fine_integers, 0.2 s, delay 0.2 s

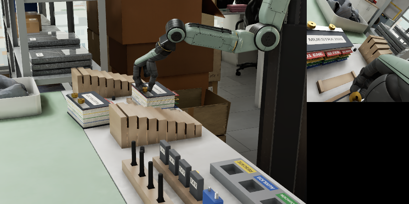R 352 -475 107, 1 0 -100, -10 -100 0, 14, tips 18 40 148, 32 72 149, 8 73 149, -13 52 67. Base. Camera 1785 357 583, -83 -46 -31, -48 87 -1
35170,-47499,10740,-31375,1558,-147,1414,1807,3963,14760,3159,7234,14946,760,7340,14926,-1345,5205,6748,0,0,0

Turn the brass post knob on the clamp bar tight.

35251,-47638,10733,-29464,10692,18,20,2348,6632,13753,2867,6017,14523,732,6076,14363,-1343,5145,6741,24,0,2
